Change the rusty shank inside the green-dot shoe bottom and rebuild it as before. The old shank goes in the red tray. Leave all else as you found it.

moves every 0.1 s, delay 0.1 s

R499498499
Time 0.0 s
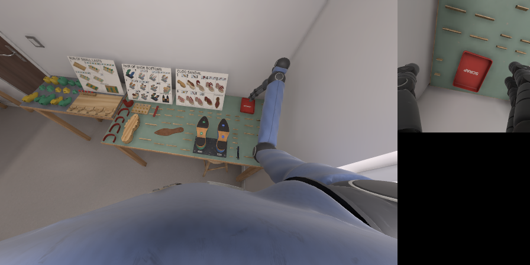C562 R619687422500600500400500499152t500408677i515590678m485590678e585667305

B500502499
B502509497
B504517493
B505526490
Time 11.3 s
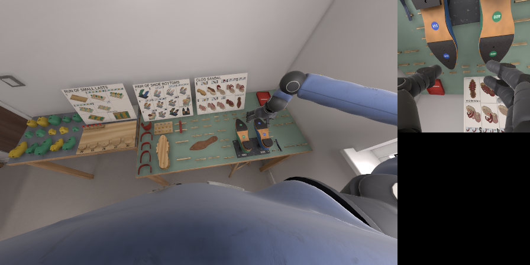C562 R592677366509595530400508506077t500449677i515549678m485549678e679579295

R481498460485490503500e500473510
R481499461485489503500e499477510
R483502465486489503500e497479511
R486504471487491503500e496479512
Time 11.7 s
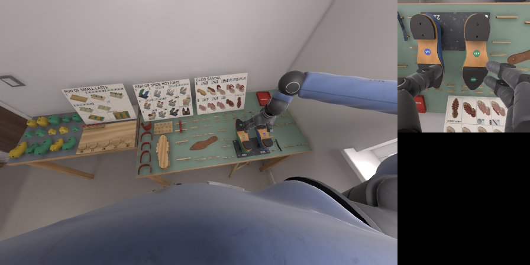C562 R585677349502599512401503489077t500449677i515549678m485549678e678567300

R489511478491494502500e497491508
R492517485
R495520491
R498517496
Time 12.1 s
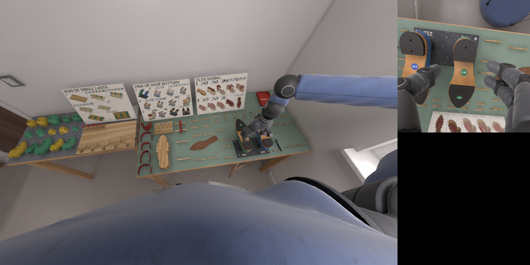C562 R581682339499600500402499480077t500449677i515549678m485549678e676564305

R499510498
hold
hold
hold
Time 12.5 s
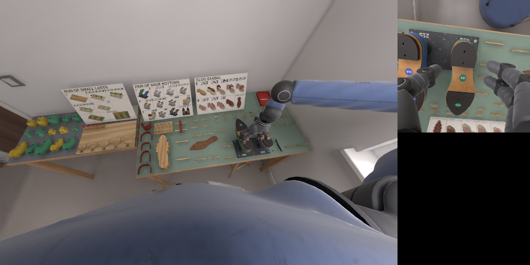C562 R580687338499600500402499480077t500449677i515549678m485549678e676567305

hold
hold
R499499500
hold
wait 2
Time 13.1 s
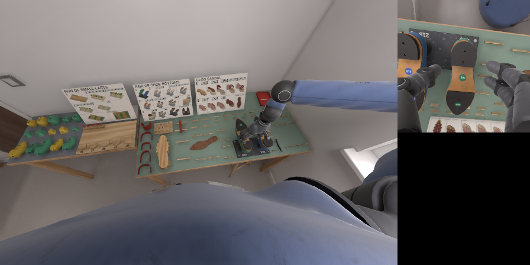C562 R580687339499600500402499480077t500449677i515549678m485549678e676566305

R499507497
R500516495
R501523494
R501525494500501500500
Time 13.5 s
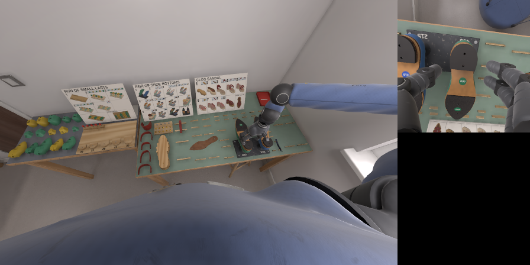C562 R581692338499600499402499480077t500449677i515549678m485549678e676568305

R500524496e500508498
R499521498500500500500e499508499
R499518499e500508498
R499515498
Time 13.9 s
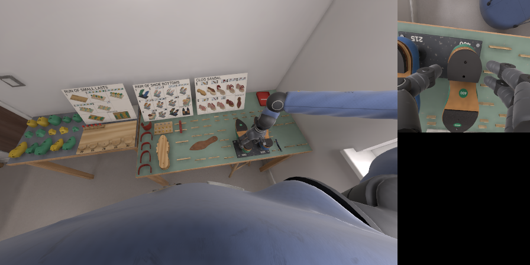C562 R581702337499600499402499481077t500449677i515549678m485549678e674573305

R499508499
R499502499
hold
Rt500504500i500496500m500496500
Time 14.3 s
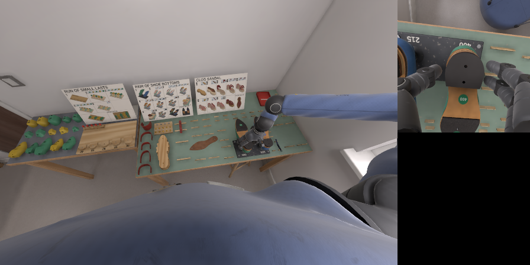C562 R581706337499600499402499481077t500449677i515549678m485549678e674575306

Rt500512500i500488500m500488500
Rt500512500i500488500m500488500
Rt500512500i500488500m500488500
Rt500503499i500498499m500498499
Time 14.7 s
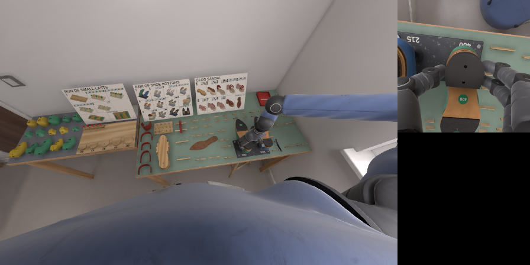C562 R581706337499600499402499481058t500459677i515539678m485539678e674575305

Rt500514497i500490498m500491498
Rt500525492i500481495m500482495
Rt500530490i500477494m500478494
Rm500478494
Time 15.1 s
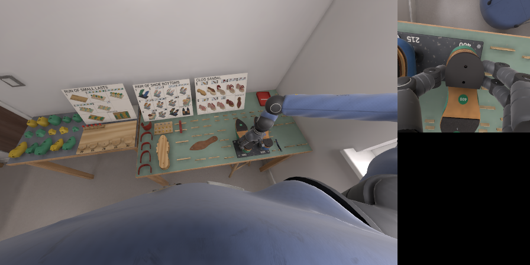C562 R581706337499600499402499481054t500461676i515539678m485538678e674575305

Rt500530490i500474493m500475494
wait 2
R499496499
R499493499
R499491499
R499490499
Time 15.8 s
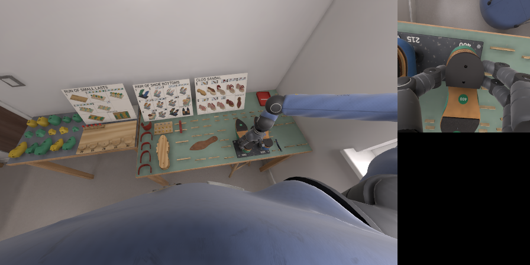C562 R581706336499600499402499481054t500462676i515538678m485538678e674575305

R499494499
R499497499
hold
hold
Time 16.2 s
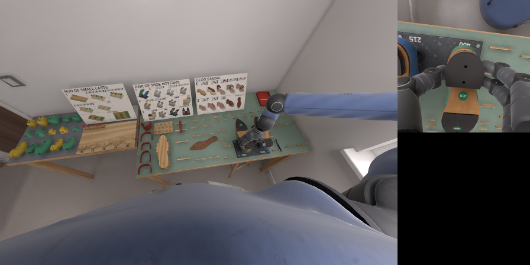C562 R581703337499600499402499481054t500462676i515538678m485538678e674574305

R499503499
R499507499
R499505499
R499501499t500523494i500481496m500481496
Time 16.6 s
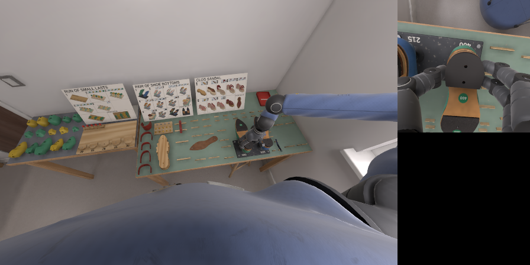C562 R581705337499600499402499481054t500462676i515538678m485538678e674575305

Rt500508498i500493499m500494499
Rt500499500i500501500m500501500
Rt500498500i500502500m500502500
Rt500498500i500503500m500503500
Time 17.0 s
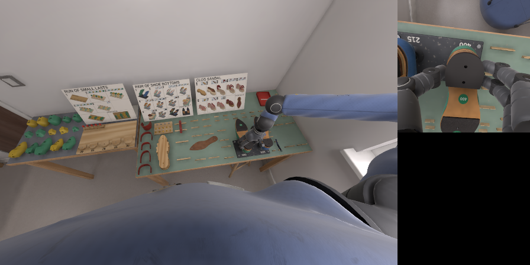C562 R581706337499600499402499481057t500460676i515540678m485539678e674575305

Rt500497500i500504500m500504500
Rt500490500i500509500m500509500
Rt500491500i500507500
Rt500494500m500505500
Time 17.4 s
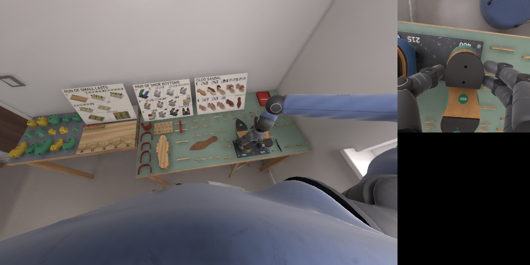C562 R581706337499600499402499481071t500453676i515546678m485546678e674575305

hold
R498499500501500500500
R497500506505499501500
R495501513510498502500
R494502518515498503500
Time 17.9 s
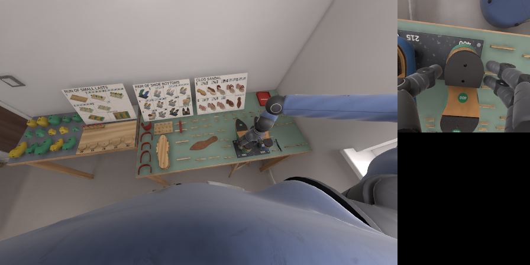C562 R580706338498600502402499480076t500450676i515549678m485548678e674576304

R494503521517498503500
R495502519516498503500
R495501515513498502500e510501481
R496500508508499501500
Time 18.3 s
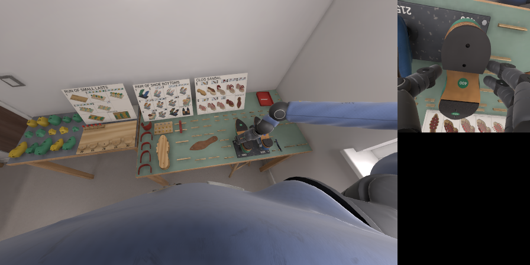C562 R578707347495597522403500477076t500450676i515549678m485549678e678578297

hold
hold
R499498499
hold
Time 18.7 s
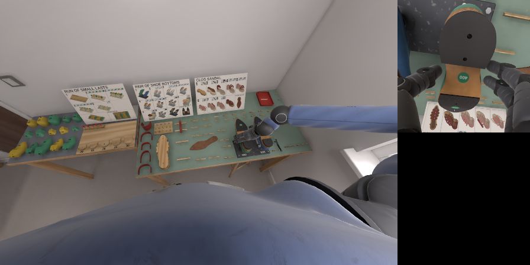C562 R578708349494596528403501476076t500450676i515549678m485549678e679578296

R499498499501500501500
R499497499
R499497499501499500500t500509500i500492500m500492500
R499498499t500512500i500488500m500488500
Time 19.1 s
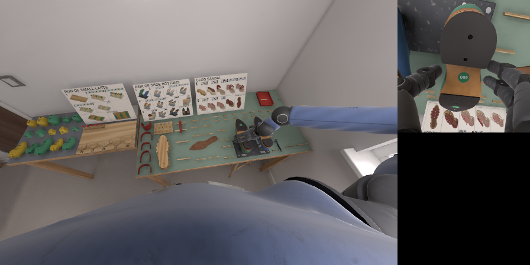C562 R578707349493595529403500476076t500450676i515549678m485549678e679578294

Rt500512500i500488500m500488500
Rt500502500i500498500m500498500
Rt500505499i500498499m500496499
Rt500511497i500494498m500491498
Rt500514497i500490498m500488498
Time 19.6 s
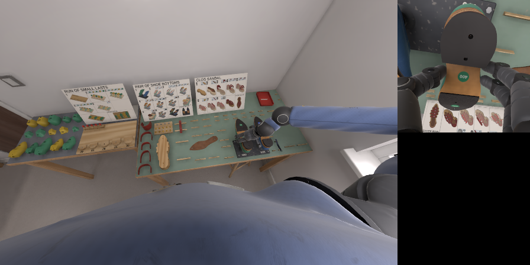C562 R578707350493595529403500475057t500460676i515538677m485541678e680578294

Rm500488498
Rt500516497i500489498m500485497
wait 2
R499492499
R499486499
R499483499
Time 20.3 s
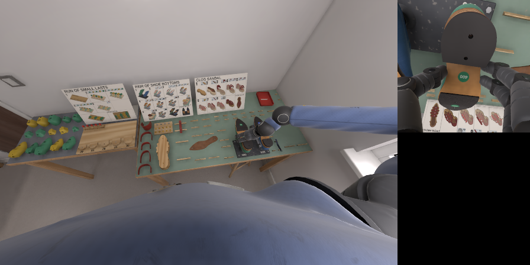C562 R578706349493595530403500475055t500461676i515538677m485540678e680577294

R498483499
R499483499
R499485499
R499490499
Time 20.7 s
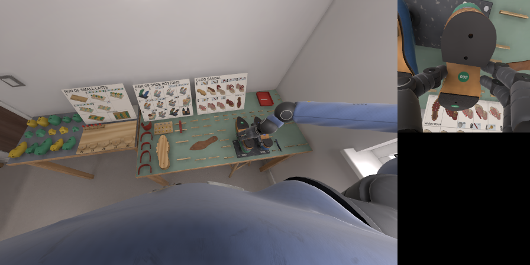C562 R578699349493595530403500475055t500461676i515538677m485540678e681575293

hold
hold
hold
R489498497
R477497495
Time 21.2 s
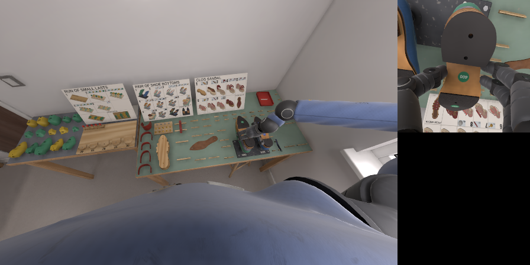C562 R578698349493595529403500475055t500461676i515538677m485540678e681574293

R462497492e482509532
R453497491e473513542
R446497490e466516549
R445499489e459517552
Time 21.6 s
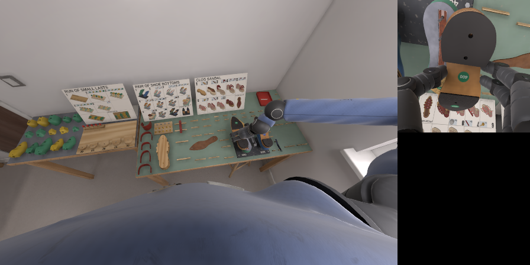C562 R564698347492595530403500475055t500461676i515538677m485540678e673578306

R445503489e454519552
R446508488e450523548
R448513488e449524543
R451517489499500500500e450523536
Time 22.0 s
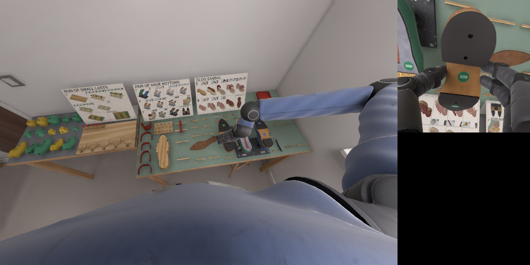C562 R542699343492595530403500475055t500461676i515538677m485540678e653587329

R455521490e452523529
R457523490499500499500e454527524
R458526490e456529518
R460528490499499499500e459529512
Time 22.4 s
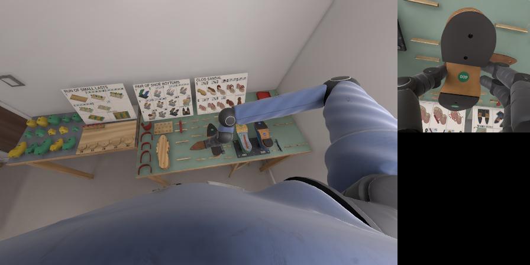C562 R523709339493596528403500476055t500461676i515538677m485540678e631597343

R462528490e463527509
R465526491499500500500e467525505
R473521493499500500500e478519502
R482515495
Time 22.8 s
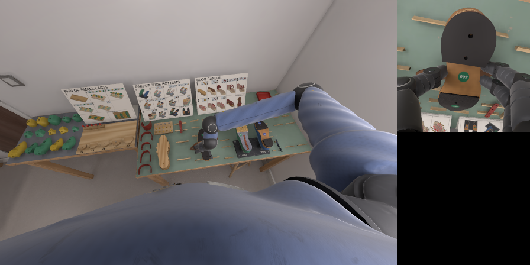C562 R508721335494596527403501475055t500461676i515538677m485540678e612609348

R491513496
R496512498
R498511499
R498510499
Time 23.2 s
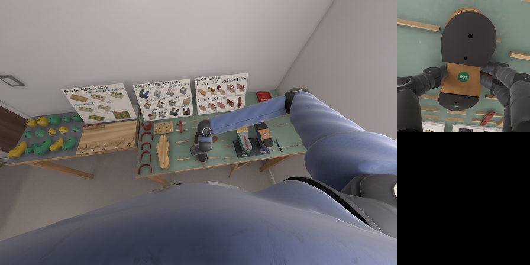C562 R503728334494596526403501475055t500461676i515538677m485540678e608615347

hold
R499500499
hold
hold
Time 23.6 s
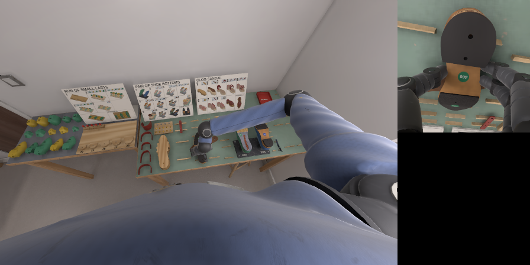C562 R503731334493596526403500475055t500461676i515537677m485540678e608616346

R499500499t500508498i500495499m500493499
Rt500499500i500499500m500499500
Rt500499500i500502500m500501500
Rt500498500i500503500m500503500
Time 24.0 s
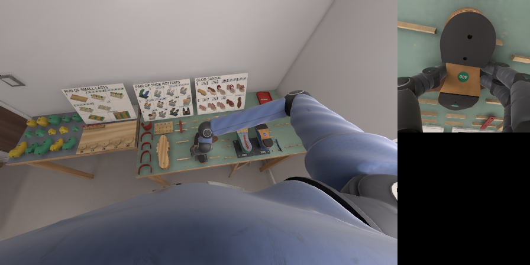C562 R503731334493596526403500475058t500459676i515538677m485540678e609617346

Rt500497500i500505500m500504500
Rt500492500i500510501m500508500
Rt500492500i500512501m500506500
Ri500513501m500504500
Ri500511501
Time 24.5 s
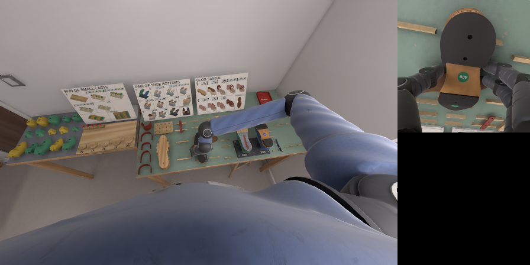C562 R503731334493596526403500475071t500452676i515543677m485547678e609616346

Ri500509501
Ri500507501
Ri500506501
R499500499
hold
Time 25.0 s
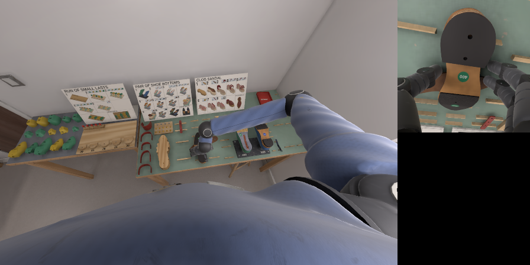C562 R503731334493596526403500475078t500450676i515551678m485548678e609616346

Ri500504501
R499495499i500503501
R498485499
R500473499i500498500e498484510
R503464499i500496499e498473516
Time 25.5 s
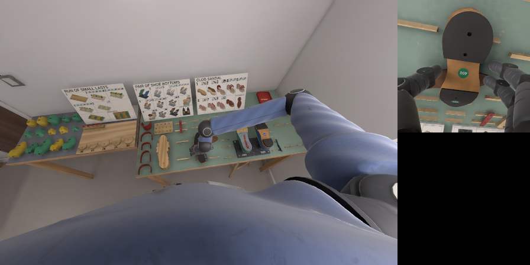C562 R503727334493596526403500475079t500450676i515554679m485548678e609615347

R511462499t500501500e505465516
R521464499i500500499m500499500e518467508
R533467499t500504500i500499500m500497500e536470497
R543471499t500501500i500497500m500499500e550472486
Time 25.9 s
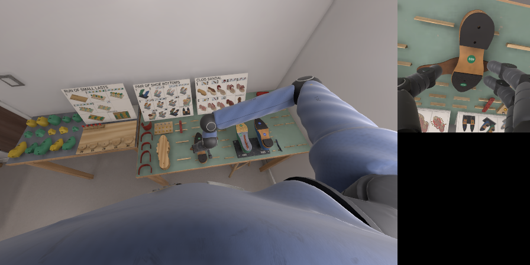C562 R510712334493596527403500475077t500450676i515551678m485548678e611603352

R548474499t500499500e558473478
R549476499m500501500e563474471
R549477500t500499500e565473465
R550479500
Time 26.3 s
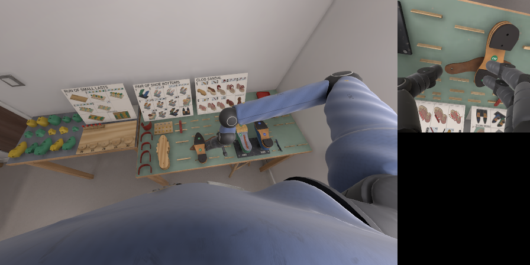C562 R530701334493596527403500475075t500451676i515548678m485547678e632592344

R551482501498500499500
R552485502494500499500
R553489503491501498500e552471452
R553493505489501497500e542472458
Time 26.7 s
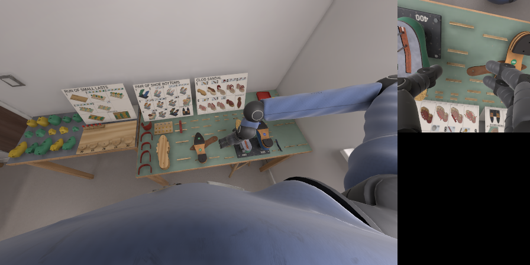C562 R552695335494597521403499475075t500451676i515548678m485548678e657581326

R552497506488501497500e534476462
R551499507488501497500e527479467
R544504506489501497500
R532511504492500498500
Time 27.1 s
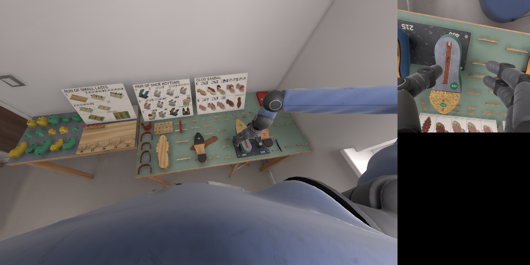C562 R574694338498600505403499476075t500451676i515548678m485548678e672571311

R518519502495500499500
R508524500
R502524499
R499522499
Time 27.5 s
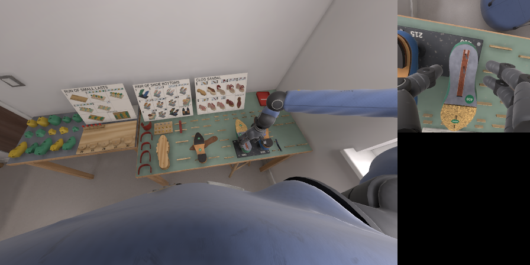C562 R581703338499600498403498476075t500451676i515548678m485548678e674572306

R498515499
hold
hold
R499498499
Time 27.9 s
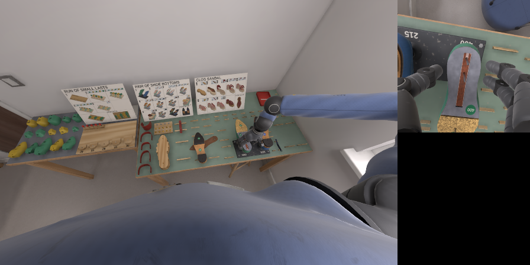C562 R581709338499600499403499476075t500451676i515548678m485548678e673575307

hold
R499500499
R499503499
R500503499501500499500t500508500i500492500m500492500
Rt500512500i500488500m500488500
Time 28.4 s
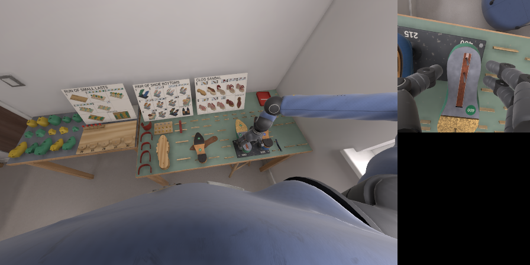C562 R581709338499600499403499476075t500451676i515548678m485548678e673576307

Rt500512500i500488500m500488500
Rt500502500i500498500m500498500
Rt500503499i500498499m500498499
R499499499t500508498i500495499m500495499
Rt500509498i500494499m500494499
